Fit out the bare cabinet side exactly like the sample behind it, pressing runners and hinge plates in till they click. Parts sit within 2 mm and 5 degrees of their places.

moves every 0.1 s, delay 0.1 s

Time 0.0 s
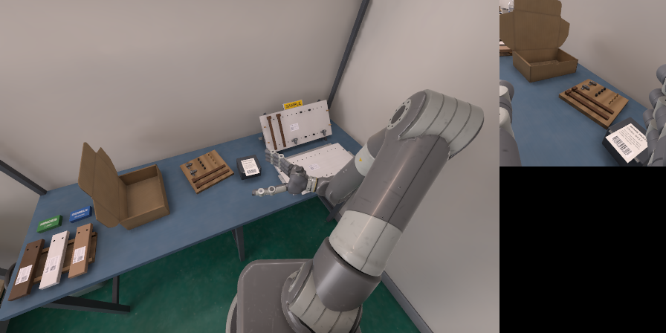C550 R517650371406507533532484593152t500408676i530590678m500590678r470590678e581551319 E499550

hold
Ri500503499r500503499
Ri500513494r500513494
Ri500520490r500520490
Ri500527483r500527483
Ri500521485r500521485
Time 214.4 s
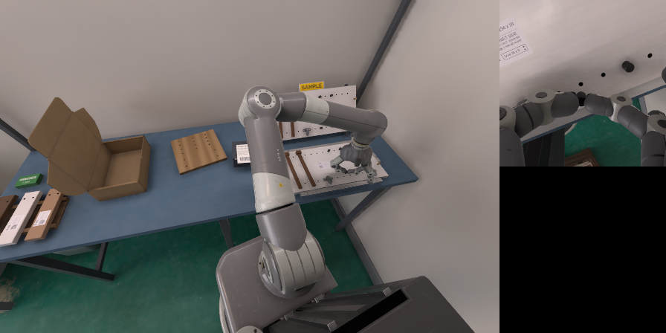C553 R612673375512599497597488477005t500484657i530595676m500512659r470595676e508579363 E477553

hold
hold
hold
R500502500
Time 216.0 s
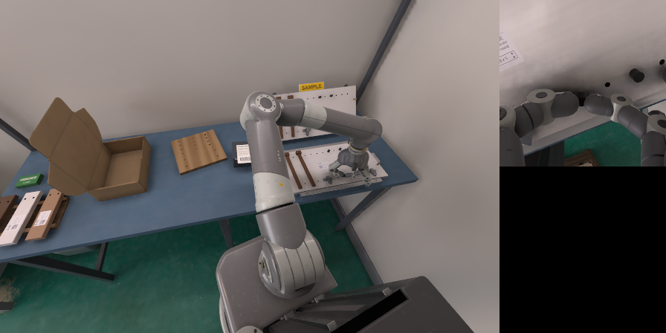C553 R612679375512599497596488477005t500484657i530595676m500512659r470595676e509585366 E477553

R500505500
hold
hold
R500503500500500501500
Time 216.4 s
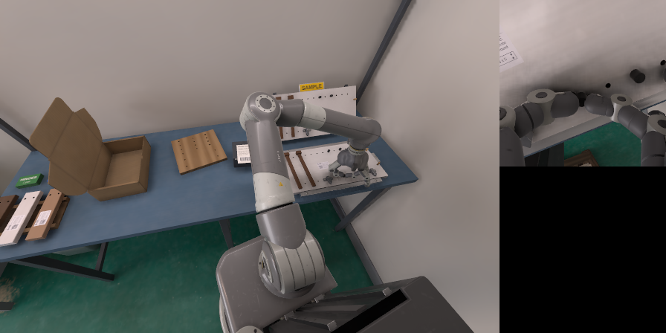C553 R613680375513599497596487477005t500484657i530596675m500512659r470595676e509585366 E477553

R500503499
Rt500508495m500488494
R500501500t500503498m500495498
R500499500t500499500i500499500m500501500
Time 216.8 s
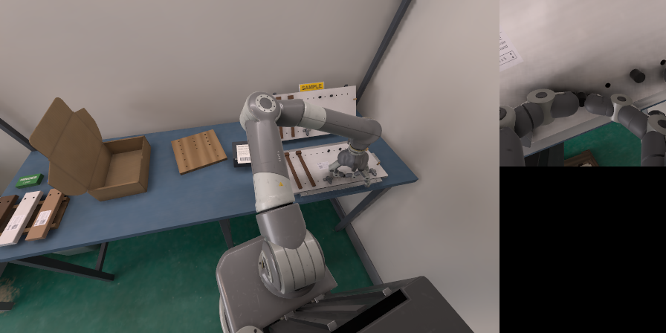C553 R613680375513599497596487477005t500484657i530596675m500512659r470595676e509585366 E477553

Rt500498500i500499500m500502500
Rt500497500i500500501m500503500
R499500500t500496500i500500501m500503500
Rt500495500i500507496m500505500r500514492
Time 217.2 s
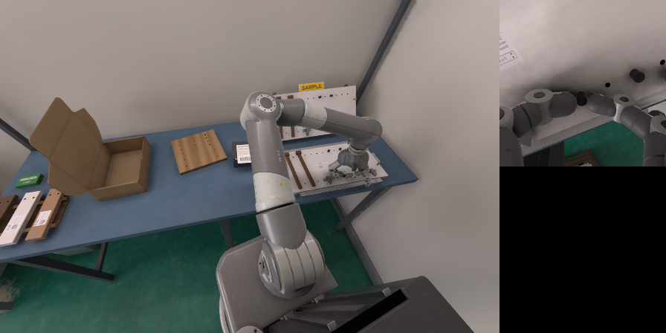C553 R613679375512599497596488477011t500481657i530597675m500515660r470595676e509585366 E477553

Rt500499501i500514492m500502500r500520489
R500495500t500492501i500526483m500509500r500520488
R500488500t500489502i500520486m500512500r500516489
R498475499502499499500i500512491m500511500r500510492
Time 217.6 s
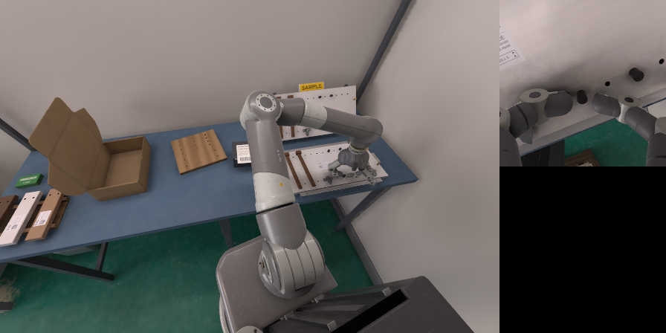C553 R612678375512599497596488477023t500476658i530617664m500522660r470615665e509584365 E477553

R496462498504497497500t500494500r500507494e486477487
R492455496507495495500i500502498e477472481
R489452494510493492500i500501499e470467474
R487453493512491491500t500499500r500501499e467465468
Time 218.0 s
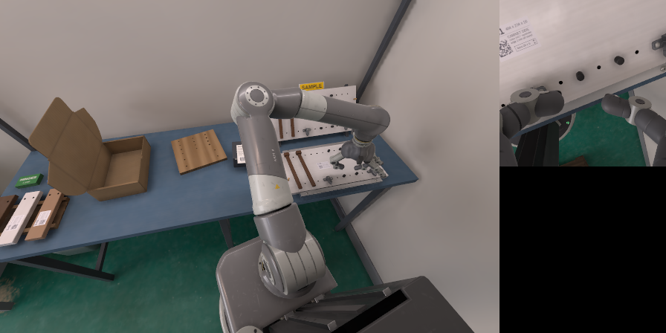C553 R610661374518598507597483481039t500468658i530623659m500530660r470624658e503574360 E477553

R487457493512491491500i500504496e468468466
R487460493512491490500i500503497e470473465
R487462493512491490500i500503497e471476464
R488465493512491491500i500504496e475480466
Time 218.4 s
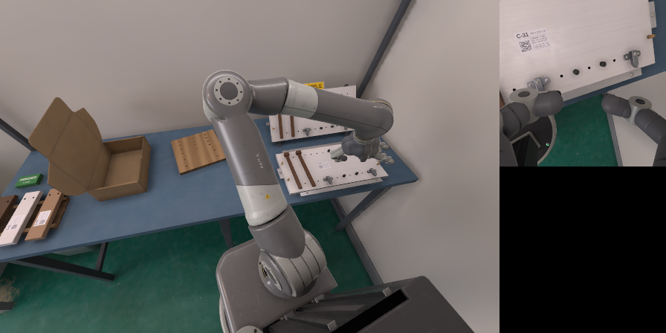C553 R604641372530591528595471491040t500467658i530622659m500530660r470624657e489560345 E477553

R489468494511492492500i500504496e479483468
R491476496508494494500
R494485498505496496500
R498492499503498498500
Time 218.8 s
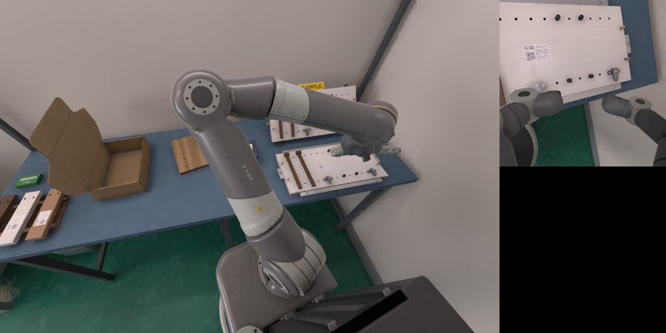C553 R600629370536582545592462496040t500467658i530622659m500530660r470624657e479552331 E477553

hold
hold
hold
hold
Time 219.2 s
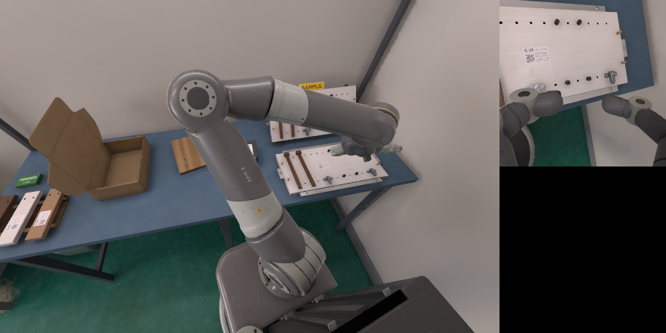C553 R600627369536581547592461496040t500467658i530622659m500530660r470624657e478552329 E477553

hold
hold
hold
hold
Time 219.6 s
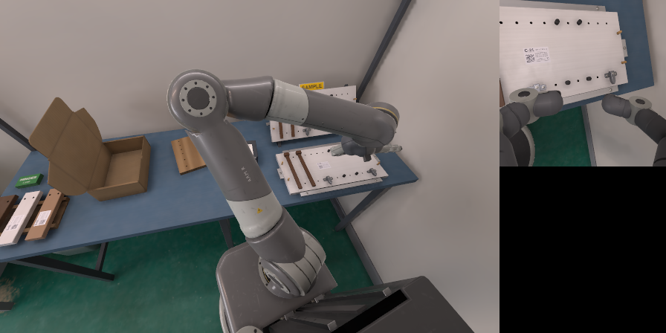C553 R600627370536581546592461496040t500467658i530622659m500530660r470624657e478552329 E477553

hold
hold
hold
hold
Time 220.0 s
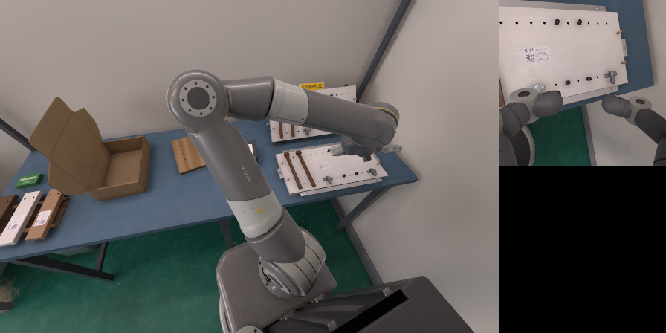C553 R600627370536581546592461496040t500467658i530622659m500530660r470624657e478552329 E477553

done
